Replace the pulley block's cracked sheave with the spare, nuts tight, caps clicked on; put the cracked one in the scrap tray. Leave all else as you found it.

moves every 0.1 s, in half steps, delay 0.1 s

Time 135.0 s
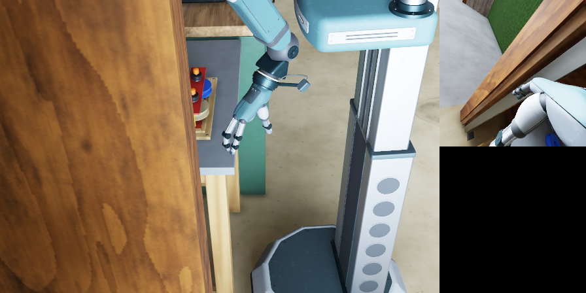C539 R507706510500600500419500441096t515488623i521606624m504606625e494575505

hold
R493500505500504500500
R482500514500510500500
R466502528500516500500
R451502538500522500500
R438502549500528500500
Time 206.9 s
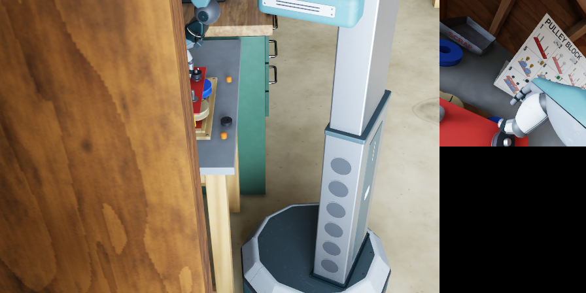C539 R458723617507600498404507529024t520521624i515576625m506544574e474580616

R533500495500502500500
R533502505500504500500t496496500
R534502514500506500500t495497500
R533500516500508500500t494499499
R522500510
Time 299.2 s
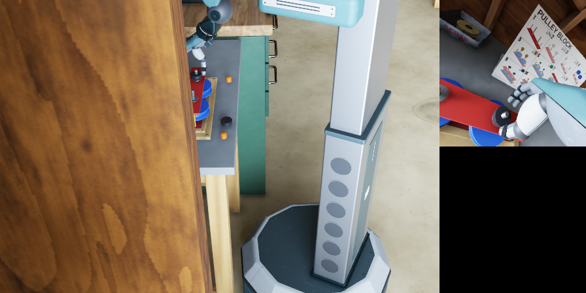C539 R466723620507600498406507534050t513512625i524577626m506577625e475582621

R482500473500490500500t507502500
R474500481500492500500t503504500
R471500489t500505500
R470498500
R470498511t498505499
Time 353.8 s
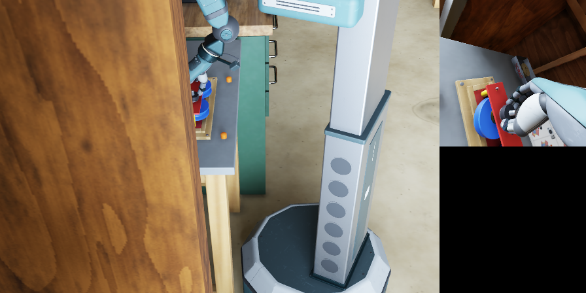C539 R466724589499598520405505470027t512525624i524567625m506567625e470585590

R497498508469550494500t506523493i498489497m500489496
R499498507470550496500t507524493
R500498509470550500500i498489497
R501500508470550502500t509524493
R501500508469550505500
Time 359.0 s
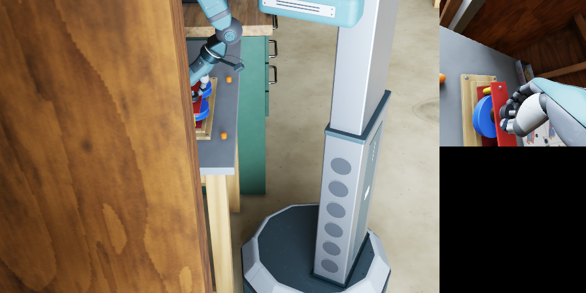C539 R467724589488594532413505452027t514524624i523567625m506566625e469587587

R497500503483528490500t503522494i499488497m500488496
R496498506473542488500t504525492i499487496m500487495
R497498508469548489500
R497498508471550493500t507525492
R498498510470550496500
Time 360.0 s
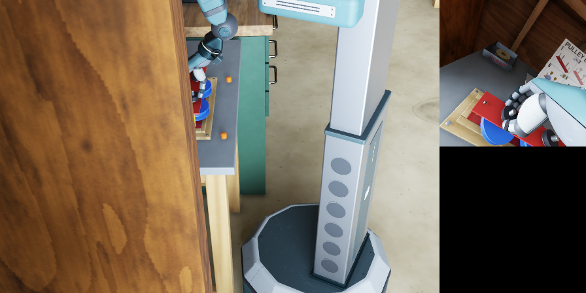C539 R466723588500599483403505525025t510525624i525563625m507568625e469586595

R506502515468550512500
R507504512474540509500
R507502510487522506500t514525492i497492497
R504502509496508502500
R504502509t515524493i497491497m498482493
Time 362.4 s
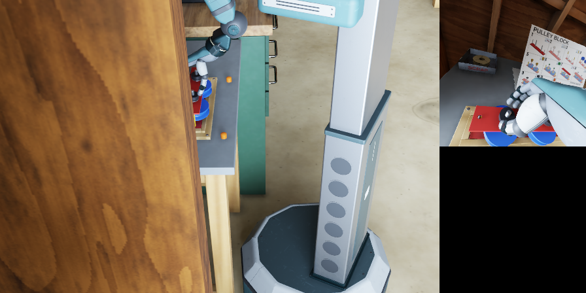C539 R467718589488594468413505548036t515522624i524571626m506574625e470584597

R517484473511476495500t500505499i500497499
R524496466514470496500t500499500i500499500m499500500
R527500462514466498500t500499500i500501500m500499500
R529500461516464497500m500499500
R529498461516464497500i500501500
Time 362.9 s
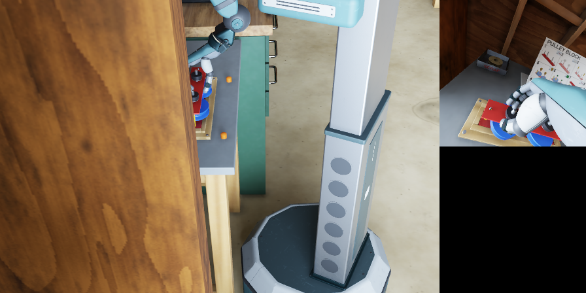C539 R473715582497597477404503527032t515523624i524570625m506571625e470581588

R529498461515464500500
R529500461514464503500
R529502461514464503500
R527506462514462503500
R529516461514462503500
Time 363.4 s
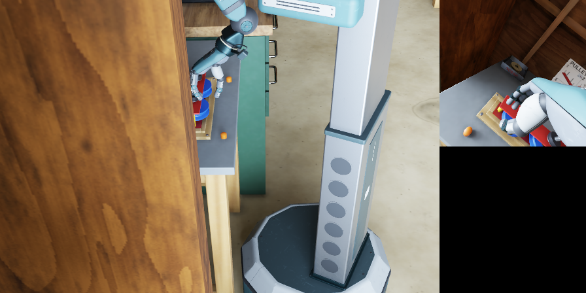C539 R480715573501600491400501494032t515523624i524570625m507570625e472583576

R533530460512462503500
R530550463508468503500
R526574469505478502500
R519578479501486502500
R513560486500492500500
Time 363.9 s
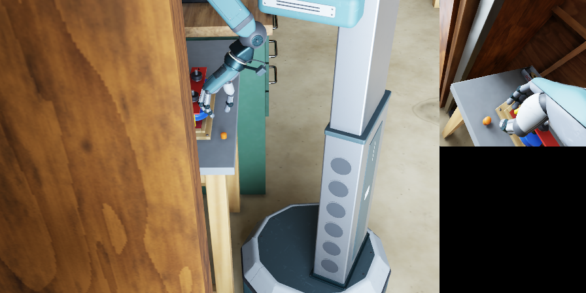C539 R487728565500600500406500467032t515523624i524570625m507570625e473600564

R508536492
hold
hold
hold
R500512500
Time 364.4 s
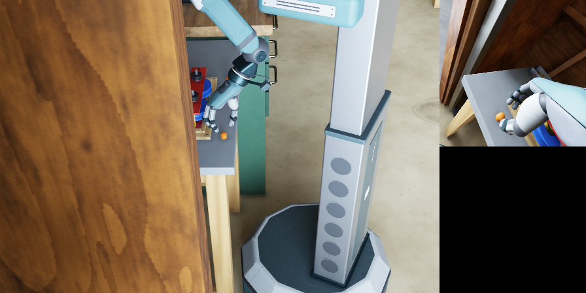C539 R489734564500600500406500465032t515523624i524570625m507570625e474604562

R498526501
R498530501
R498526501
R501522502
R501518502
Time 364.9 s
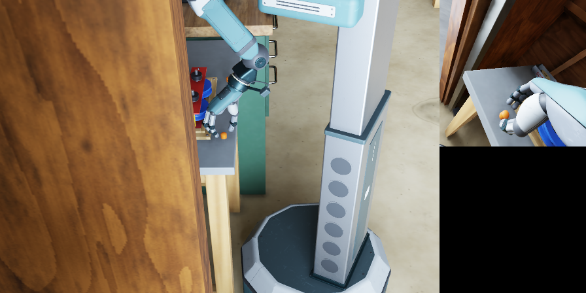C539 R488740564500600500406500465032t515523624i524570625m507570625e474610563

R500510500
R500504500
hold
hold
Rt500504500i500495500m500495500
hold
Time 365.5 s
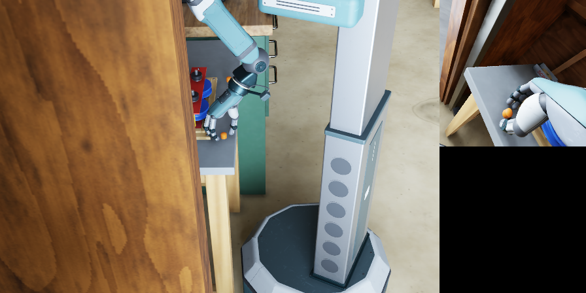C539 R489742564500600500406500465032t515523624i524570625m507570625e475612563

Rt500504500i500495500m500495500
Rt500503500i500494500m500495500
Rt500503500i500495500m500495500
Rt500503500i500494500m500495500
Rt500504500i500494500m500495500
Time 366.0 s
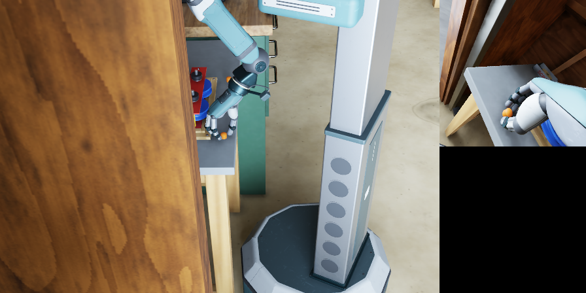C539 R489742564500600500406500465017t516529624i524561626m507561625e475612563

Ri500494500m500495500
Rt499499500i500497500m500495500
Rt500505499i499497499m500498499
R500500500t501516495i498493497m499495497
Rt502524491i498490495m499492495
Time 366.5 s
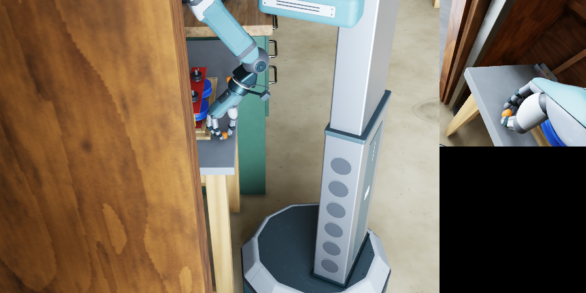C539 R488742564500600500406500465012t515530624i524556626m507557625e475612563

hold
Rt503522493i497489496m499490495
Rt503521493i497488496m499489495
Rm500488494
Rt503522492i497487495
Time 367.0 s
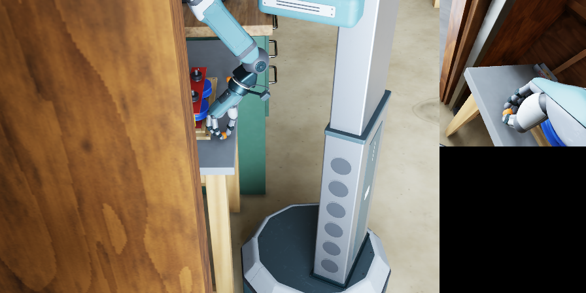C539 R489742564500600500406500465008t515534624i525556626m505557625e475612563

R500498500t503523491
R500482500i496487495
R499462503
R494438507500504500500
R488420514500508500500
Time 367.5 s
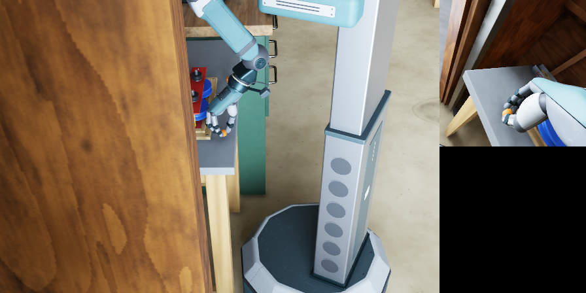C539 R488737564500600500406500466009t516533624i524556626m507557625e474605563

R481408521500510500500
R474408531500514500500
R461424545500522500500
R446448562500528500500
R438474573500530500500
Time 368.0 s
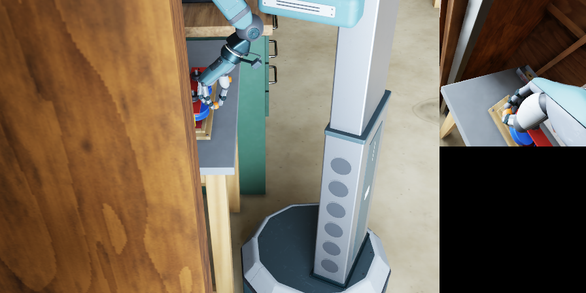C539 R481715572500600500402500479009t516533624i524556626m507557625e472581576

R437492575500528500500
R445500565500524500500
R459502551502516499500
R474506535502510499500
R485510522501506502500
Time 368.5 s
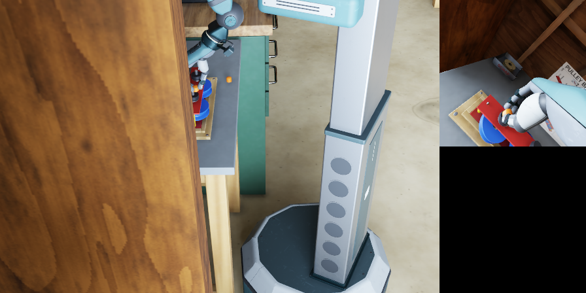C539 R468714587501600500400501499009t516533624i524556626m507557625e472576592

R495508509
hold
hold
R501500502
hold
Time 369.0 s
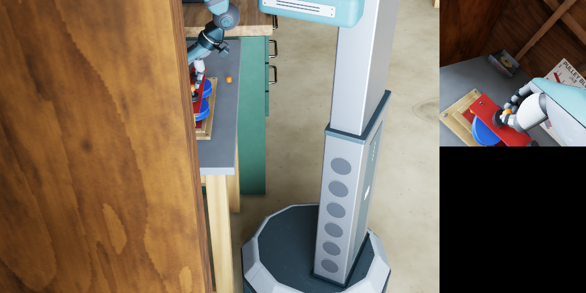C539 R466715589500600500400500501009t516533624i524556626m507557625e471578593

hold
R500504500
R498506501
R498508501
R500508500
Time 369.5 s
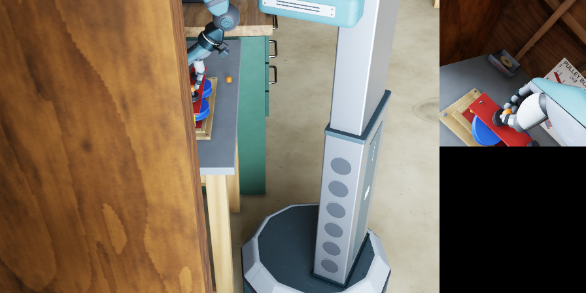C539 R466716589500600500400500501009t516533624i524556626m507557625e471579593

R502508499
R500508500
hold
hold
hold
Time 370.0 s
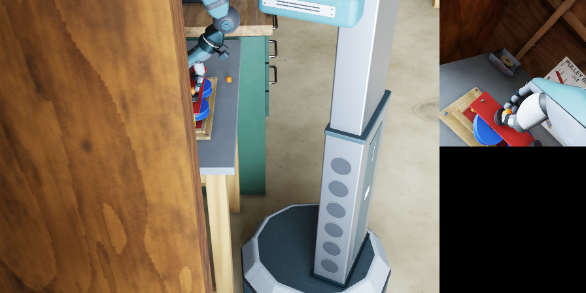C539 R466718589500600500400500501009t516533624i524556626m507557625e471580593

R500502500
R500506500
R500508500
R500510500
R500512500
R500512500
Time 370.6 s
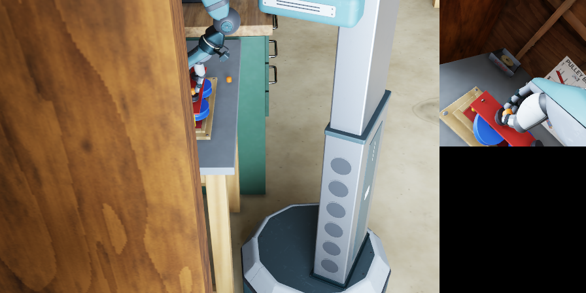C539 R466719589499600500400499501009t516533624i524556626m507557624e470582593

R500512500
hold
hold
R500506500
R500502500
R500498500
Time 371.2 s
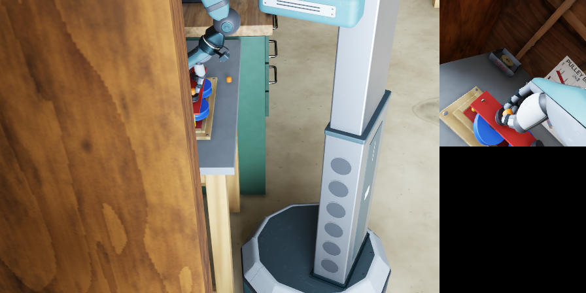C539 R466719589499600500400499501009t515532624i524555626m507556624e470582593

R501496502
hold
R500498500
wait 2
Rt501513496i499494498m499495498
Rt500501500i500499500m500499500
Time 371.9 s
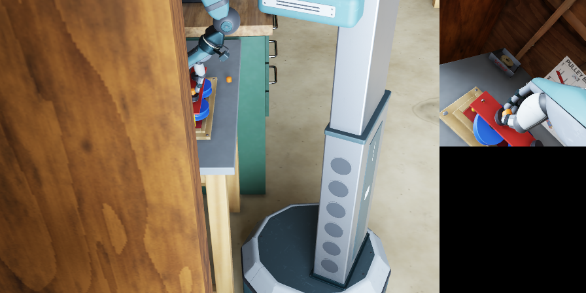C539 R466718589500600500400500501010t515532624i524556626m507557625e470581593

Rt500498500i500502500m500502500
Rt500496500i500504500m501504500
Rt500491499i501514499m500511499
Rt500490500i499515499m500513500
Rt500496500i499509499m499508500
hold
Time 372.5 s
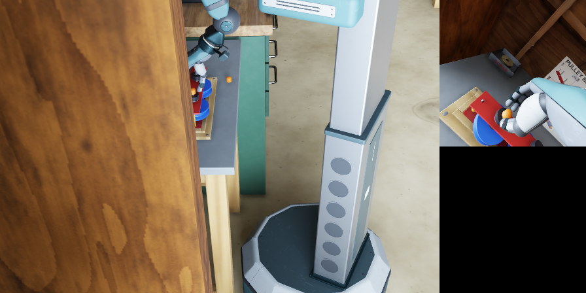C539 R466718589500600500400500501033t515521624i524570625m507569625e470581593

Rt500502500
hold
hold
R501488502
R502476506500502500500
R507480517500506500500
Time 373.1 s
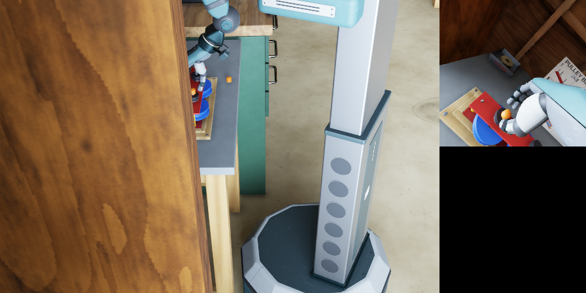C539 R466716590500600500400500502033t515523624i523571625m506570625e471578593

R515490530500510500500
R526498550500516500500
R536500567499524498500
R543500584500532500500
R548500595500536500500
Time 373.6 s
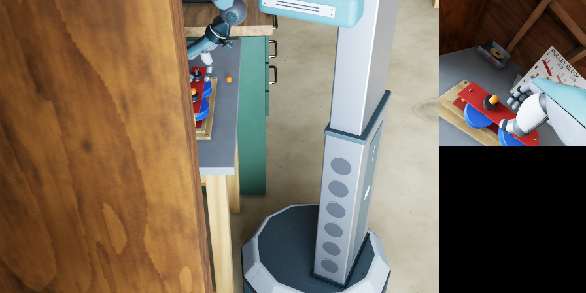C539 R473715603500600500402500519033t515523624i523571625m506570625e472579607

R549500599502538499500
R549500599502538499500
R550502596502538499500
R549506594502538499500
R545524589502536499500
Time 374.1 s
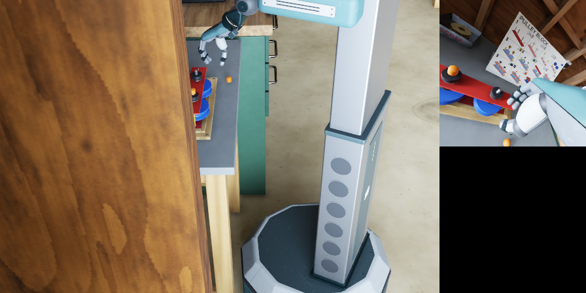C539 R486715627500600500414500551033t515523624i523571625m506570625e482582634

R541548580502532499500
R530570559502522499500
R520578537502514499500
R511566521500508500500
R507546512500504500500
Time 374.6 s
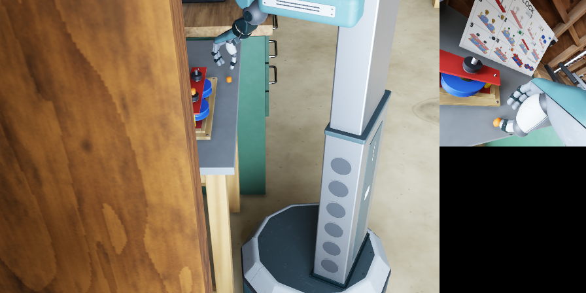C539 R492731640500600500425500566032t515523624i523571625m506570625e489598648

R505522507
R503508503
R501500502500500500500
hold
R500502500
R500512500
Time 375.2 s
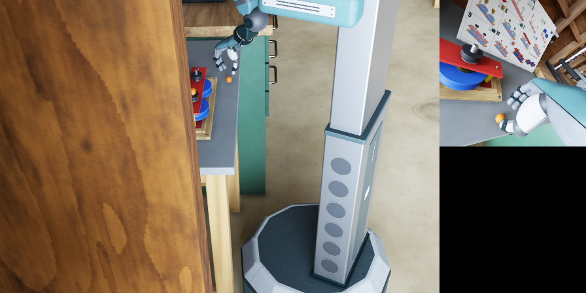C539 R493734641500600500425500567032t515523624i523571625m506570625e490601649

R502524499
R502528499
R502526499
R502522499
R500518500
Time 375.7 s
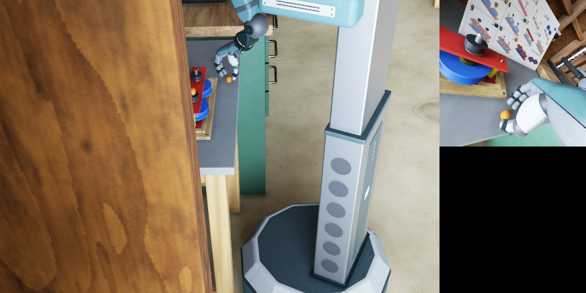C539 R493741641500600500425500566032t515523624i523571625m506570625e490607649

R500512500
hold
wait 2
Rt500504500i501497500m500496500
hold
Rt500504500
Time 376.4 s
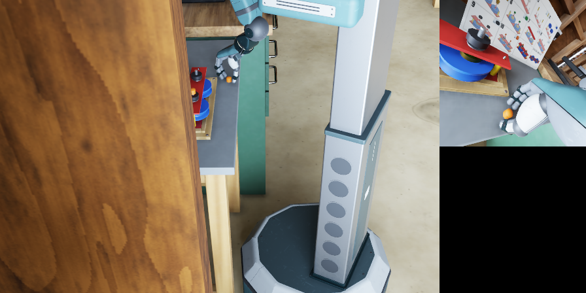C539 R493742641500600500425500566029t515525624i524569625m506568625e491609649

Rt500504500i500497500m500496500
Rt500504500
Rt500504500i500497500m500496500
Rt500504500i500497500m500496500
Ri500497500m500496500
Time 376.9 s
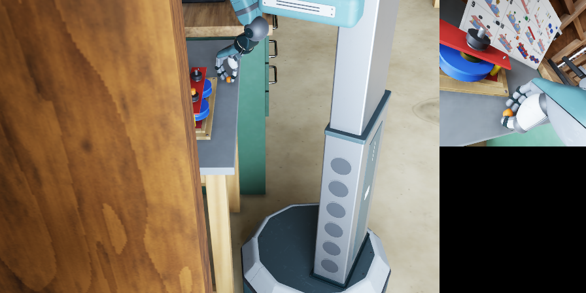C539 R493742641500600500425500566018t516531624i524565625m506563625e491609649

Rt499504500i500497500m500496500
Rt499499500i500497500m500501500
Ri500497501
Ri500497501
Ri500495500
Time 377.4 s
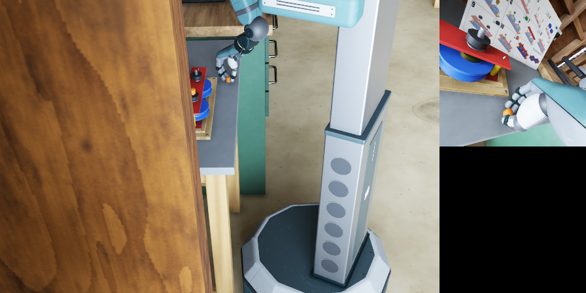C539 R493742641500600500425500566015t515531624i524561626m506562625e491609649

Ri500493499
Ri500494499
Ri499495500
Rt501505499i499499500m500499500
Rt501513496i498496498m500494498
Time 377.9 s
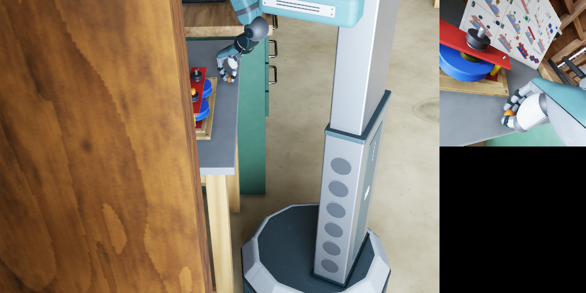C539 R493742641500600500425500566012t515531624i524553626m506562625e491609649

Rt501513497i499496498
hold
Rm499492497
Rt500511496i499497499m499491496
Rt500514495m499490496
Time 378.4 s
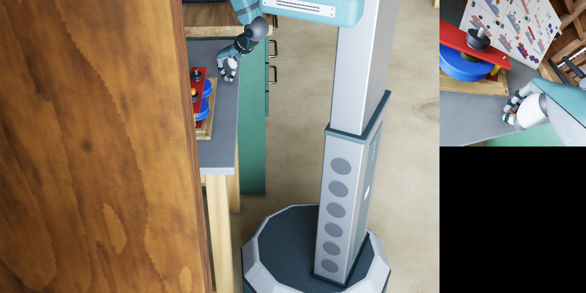C539 R493742641500600500425500566005t516536624i523550624m506562625e491609649

Ri499497498m500489495
Rt500515495i499496499m500488495
R500490500
R500472500t499514495i499495498
R497448497500498500500
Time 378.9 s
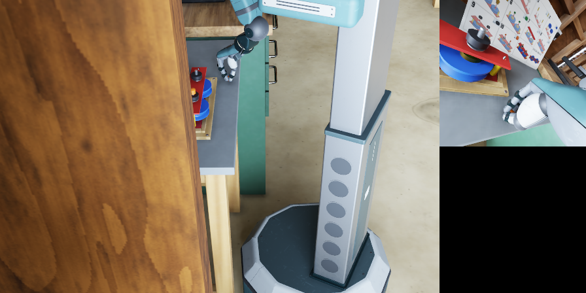C539 R493741641500600500425500566003t516537624i522548624m506562625e490606649

R492428491500496500500
R482412484500492500500t499515494i500499500m500486494
R474406476500488500500t499518493m499485493
R463414464500482500500t499520491i500498499m499483492
R445436449500474500500t499521491
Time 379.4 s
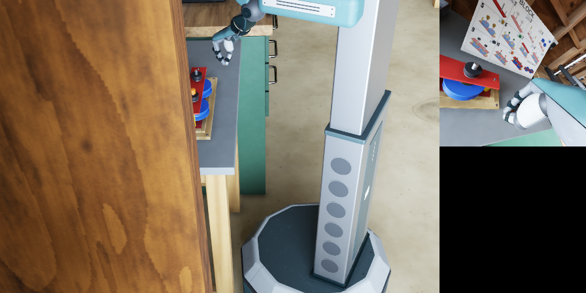C539 R489720637500600500421500561000t517539623i522545622m506562625e486584642

R432464438500470500500t498519492i499496498
R425486432500468500500
R431498436500470500500
R444500446500476500500
R459504461498486501500
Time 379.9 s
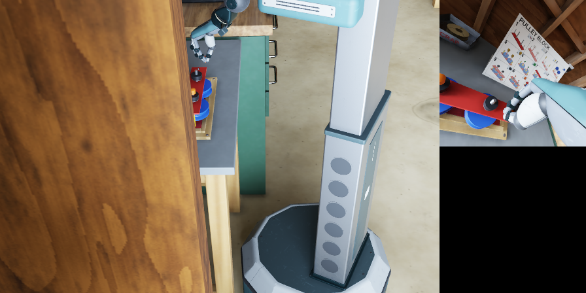C539 R473714622500600501408500538000t516539623i522544622m506562626e478576623

R476510475498492501500
R488510488
R496506495500498500500
hold
hold
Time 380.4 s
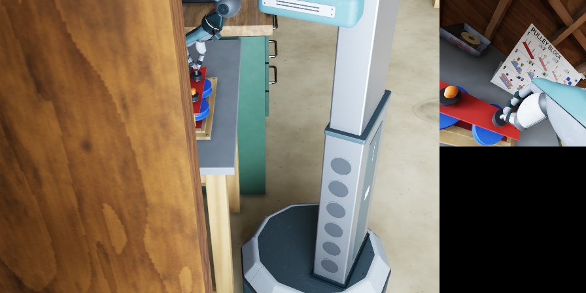C539 R468715618500600500406500533000t514538623i522545622m506562626e476577619

hold
R497502497
R495506493500498500500
R496508495
R499508498
